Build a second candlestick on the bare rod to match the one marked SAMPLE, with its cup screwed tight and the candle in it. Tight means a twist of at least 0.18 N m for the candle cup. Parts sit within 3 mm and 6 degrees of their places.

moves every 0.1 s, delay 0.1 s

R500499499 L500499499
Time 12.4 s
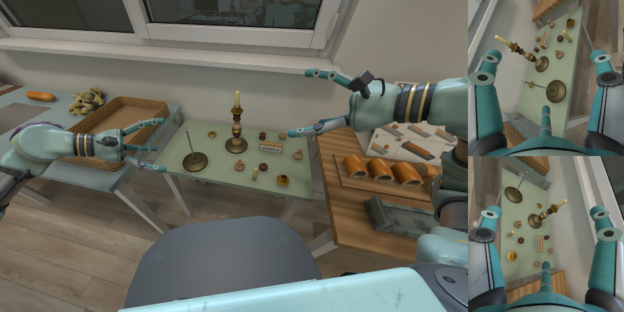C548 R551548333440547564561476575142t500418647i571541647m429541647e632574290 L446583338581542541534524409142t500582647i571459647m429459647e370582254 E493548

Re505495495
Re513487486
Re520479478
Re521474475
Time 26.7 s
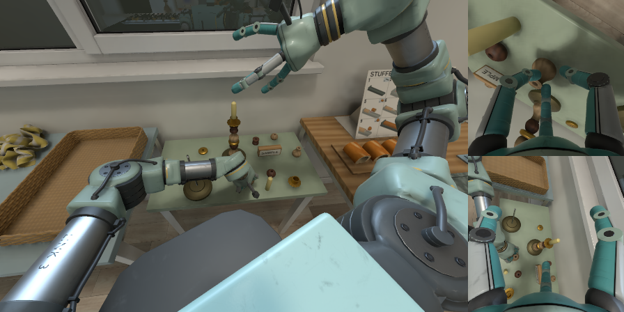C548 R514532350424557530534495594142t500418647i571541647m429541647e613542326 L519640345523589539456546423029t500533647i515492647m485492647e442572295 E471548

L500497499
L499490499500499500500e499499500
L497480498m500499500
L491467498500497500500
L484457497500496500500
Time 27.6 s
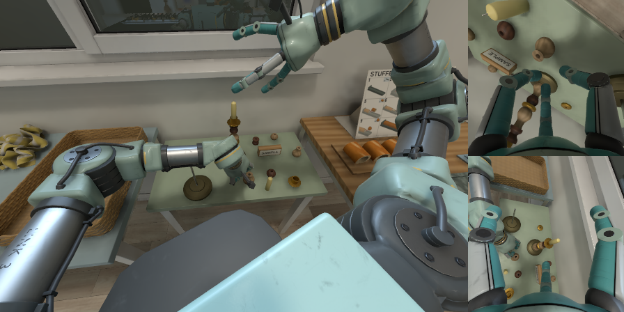C548 R514532350424557530533495594142t500418647i571541647m429541647e613542326 L509619344520589541462546420029t500533647i514492646m486491646e430555295 E471548

L458451493500494501500
L458451493500494500500
L459451493500494500500
L459451493500493500500
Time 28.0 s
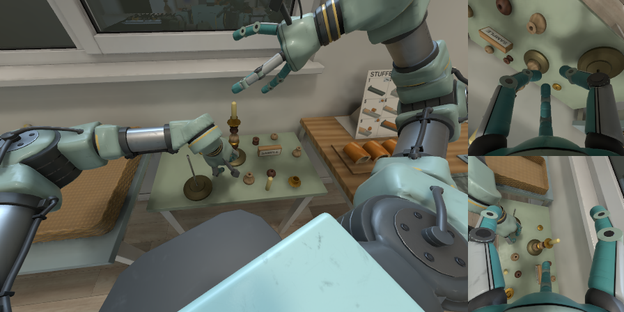C548 R514532350424557530534495594142t500418647i571541647m429541647e613542326 L493602342517589543468546417029t500533647i514492646m486491646e417543290 E471548

L459450493500493500500
L459451492500494500500
L461453492500495500500e476473479
L464457493500495501500e479477480
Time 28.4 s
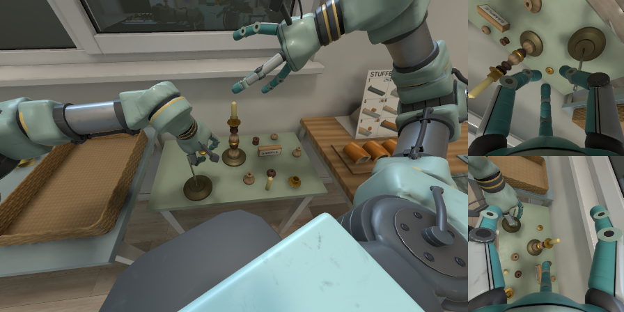C548 R514532350424557530533495594142t500418647i571541647m429541647e613542326 L478584340513589544474546415029t500533647i514492646m486491646e406530282 E471548

L469464494500495500500
L474471495500495500500
L480482496500496500500
L486490496500497500500
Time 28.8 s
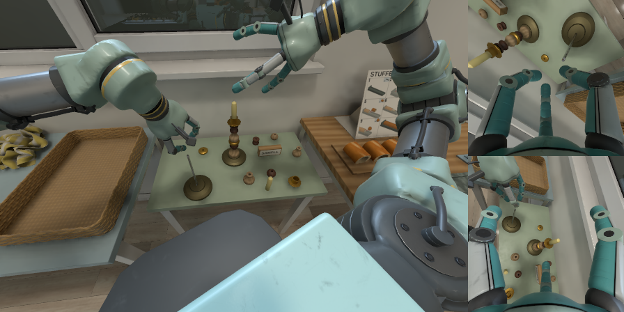C548 R514532350424557530534495594142t500418647i571541647m429541647e613542326 L468571338511589545480546414029t500533647i514492646m486491646e400524276 E471548

L493496497500498500500
hold
L499499498
hold
